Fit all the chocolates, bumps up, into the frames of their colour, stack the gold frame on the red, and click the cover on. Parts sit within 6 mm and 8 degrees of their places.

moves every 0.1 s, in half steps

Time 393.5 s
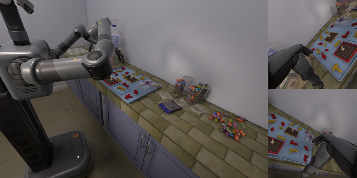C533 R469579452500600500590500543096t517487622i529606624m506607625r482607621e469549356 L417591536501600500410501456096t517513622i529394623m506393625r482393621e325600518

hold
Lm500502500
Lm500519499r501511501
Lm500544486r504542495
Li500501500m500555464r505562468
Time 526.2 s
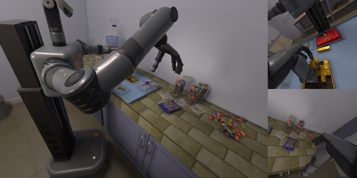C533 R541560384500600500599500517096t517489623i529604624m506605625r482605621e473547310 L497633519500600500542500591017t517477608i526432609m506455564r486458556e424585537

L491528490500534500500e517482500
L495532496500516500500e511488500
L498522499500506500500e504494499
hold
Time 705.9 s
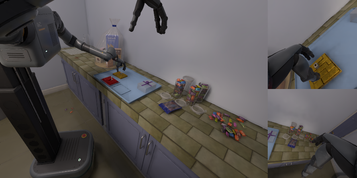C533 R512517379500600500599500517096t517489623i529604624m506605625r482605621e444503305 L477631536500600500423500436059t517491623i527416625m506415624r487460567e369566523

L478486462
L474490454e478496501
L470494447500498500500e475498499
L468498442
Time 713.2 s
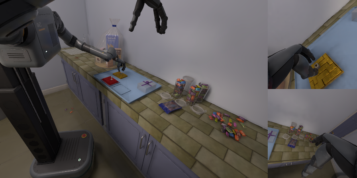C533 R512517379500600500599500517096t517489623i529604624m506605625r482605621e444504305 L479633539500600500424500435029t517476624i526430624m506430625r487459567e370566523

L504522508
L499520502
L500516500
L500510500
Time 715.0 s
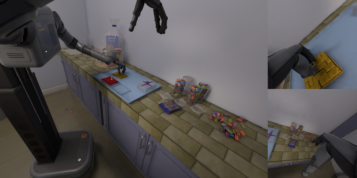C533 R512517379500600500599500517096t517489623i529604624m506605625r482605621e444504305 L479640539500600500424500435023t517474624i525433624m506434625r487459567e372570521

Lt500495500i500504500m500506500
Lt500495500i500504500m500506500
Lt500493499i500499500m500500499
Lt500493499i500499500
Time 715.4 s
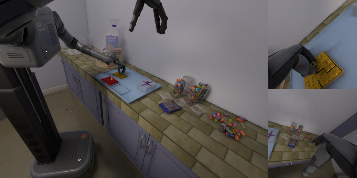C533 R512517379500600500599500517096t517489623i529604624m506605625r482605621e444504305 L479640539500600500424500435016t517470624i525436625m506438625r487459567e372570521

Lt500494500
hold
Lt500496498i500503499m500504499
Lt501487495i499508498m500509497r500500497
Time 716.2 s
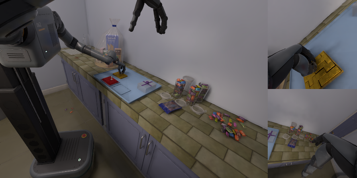C533 R512517379500600500599500517096t517489623i529604624m506605625r482605621e444504305 L479640539500600500424500435011t517465623i525437624m506438624r487459563e372570521

Lr500500497
Lr500500497
hold
Lr500499497
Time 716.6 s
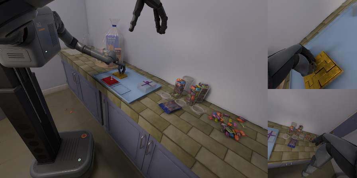C533 R512517379500600500599500517096t517489623i529604624m506605625r482605621e444504305 L479640539500600500424500435011t517465623i525437624m506438624r487459560e372570521

hold
hold
L499500502r500499499
L499496502
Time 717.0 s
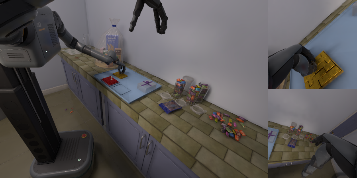C533 R512517379500600500599500517096t517489623i529604624m506605625r482605621e444504305 L479640539500600500424500435011t517465623i525437624m506438624r487458557e372570521

L499492502
L503486499t503480492i499510497m500511495
L503480499t503478491i499511497m500512495
L501478498t503477491
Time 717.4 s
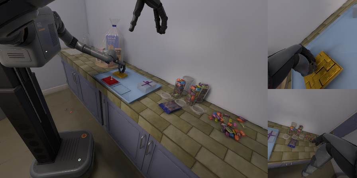C533 R512517379500600500599500517096t517489623i529604624m506605625r482605621e444504305 L479637539500600500424500435011t517465623i525437624m506439624r486457557e371569521

L500482500i499512496
L500486500
hold
hold
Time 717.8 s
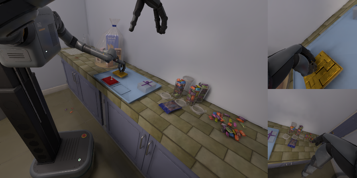C533 R512517379500600500599500517096t517489623i529604624m506605625r482605621e444504305 L479635539500600500424500435011t517465623i525437624m506439624r486457557e371568522

hold
L500494500501500503500
L500488500
L499482497
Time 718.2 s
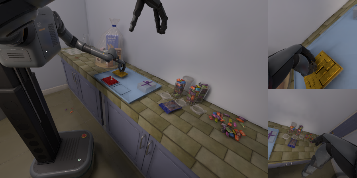C533 R512517379500600500599500517096t517489623i529604624m506605625r482605621e444504305 L479634539499600501424500435011t517465623i525437624m506439624r486457557e371568522

L496478494
L494474487500502500500e490486509
L490472481e488484510
L484472475500502500500e482486508
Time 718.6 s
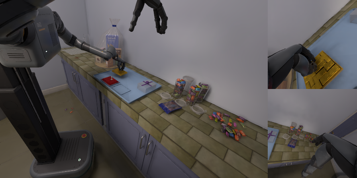C533 R512517379500600500599500517096t517489623i529604624m506605625r482605621e444504305 L477628536499600501423500436011t517465623i525437624m506439624r486457557e369565524

L479474469500504500500e478488507
L478476462500504500500e477490504
L475482457500504500500e478492503
L473488456500504500500
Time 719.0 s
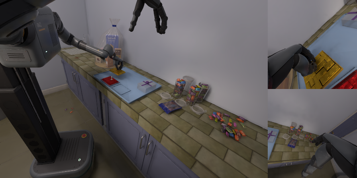C533 R512517379500600500599500517096t517489623i529604624m506605625r482605621e444504305 L472624528500600502421501439011t517465623i525437624m506439624r486457557e364563525

L472494454499504502500
L472496454497504501500
L473498452497506501500
L472498454500506500500
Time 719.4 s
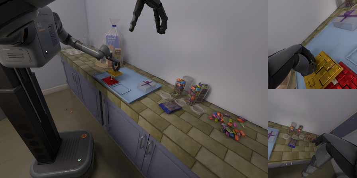C533 R512517379500600500599500517096t517489623i529604624m506605625r482605621e444504305 L466624517500600501419500442011t517465623i525437624m506439624r486457557e359563524

L472500454500504500500
L475502459500504500500
L480502463
L482502468499504502500
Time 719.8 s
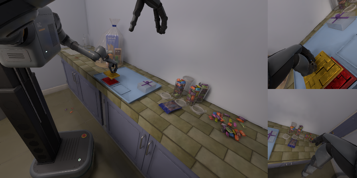C533 R512517379500600500599500517096t517489623i529604624m506605625r482605621e444504305 L461624510500600501418501443011t517465623i525437624m506439624r486457557e354564522

L484502473
L487504483
L491502488
hold
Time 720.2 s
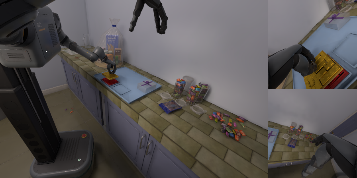C533 R512517379500600500599500517096t517489623i529604624m506605625r482605621e444504305 L459625505499600501417500444011t517465623i525437624m506439624r486457557e353565521

L499498497
hold
hold
L500498500498502499500
L499500502
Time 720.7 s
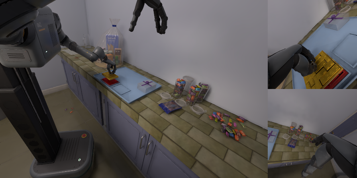C533 R512517379500600500599500517096t517489623i529604624m506605625r482605621e444504305 L459625505500600500416500445011t517465623i525437624m506439624r486457557e353565521

L498504506496502501500
L498504506e500490506
L497504501497500501500e501492504
L498506499
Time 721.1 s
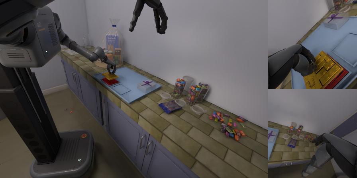C533 R512517379500600500599500517096t517489623i529604624m506605625r482605621e444504305 L458627506499600498416498446011t517465623i525437624m506439624r486457557e352563522

L500506500
L500506500
L500508500
L500510500
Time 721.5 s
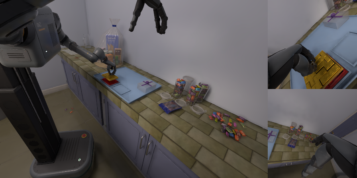C533 R512517379500600500599500517096t517489623i529604624m506605625r482605621e444504305 L458629506499600498416498446011t517465623i525437624m506439624r486457557e352564521

L498510499
L498508499
L498508499
L500508500
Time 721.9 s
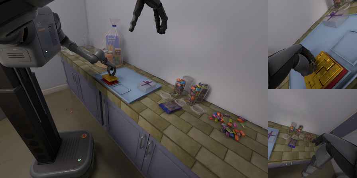C533 R512517379500600500599500516096t517489623i529604624m506605625r482605621e444504305 L458631506499600498416498446011t517465623i525437624m506439624r486457557e352565521

L500510500
L499510502
L499508502
L498508499
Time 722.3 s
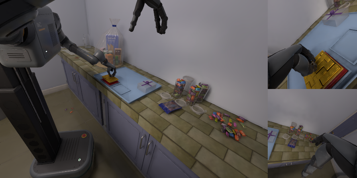C533 R512517379500600500599500517096t517489623i529604624m506605625r482605621e444504305 L458633506499600498416498446011t517465623i525437624m506439624r486457557e353566520

L498508499
L500506500
L499504502
hold
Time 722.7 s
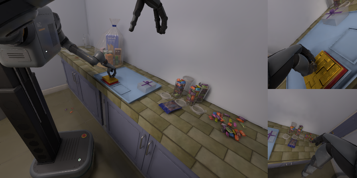C533 R512517379500600500599500517096t517489623i529604624m506605625r482605621e444504305 L458635506499600498416498446011t517465623i525437624m506439624r486457557e353567519

L498502499
hold
hold
Lt501482493i499509497m500509496
L500500500503500499500t500494498i500503499m500503499
